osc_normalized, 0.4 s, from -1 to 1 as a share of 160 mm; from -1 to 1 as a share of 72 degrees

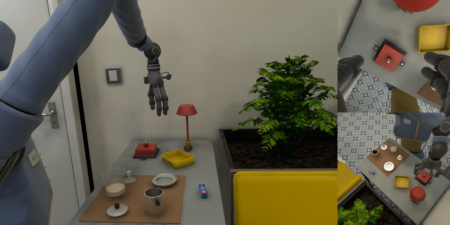R 662 183 1042, 2 1 -100, 2 -100 -1, 106, tips 0 -65 177, 15 63 178, -15 63 178. Base. Camera 297 -928 1279, 35 91 -22, 93 -37 -6

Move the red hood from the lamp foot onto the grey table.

[-0.307, 0.071, -0.451, 0.000, 0.003, -0.302, -0.40, 0.000, 0.000, 0.000, 0.000, 0.000, 0.000, 0.000, 0.000, 0.000, 0.000, 0.000, 0.000]
